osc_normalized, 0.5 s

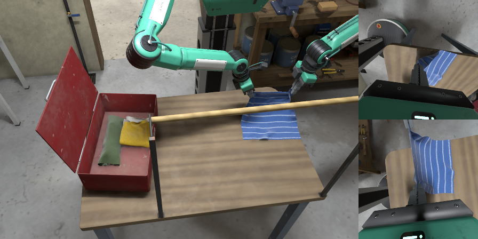R 386 30 128, 1 43 -90, 100 -2 0, 2. L 393 222 125, 0 -21 -98, 100 -5 1, 2. Base. Camera 1270 -420 1091, -63 10 -77, 16 99 0

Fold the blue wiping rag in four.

[-0.015, 0.024, 0.021, 0.000, 0.000, 0.000, 0.95, -0.026, 0.019, 0.024, 0.000, 0.000, 0.000, 0.95, 0.000, 0.000, 0.000]
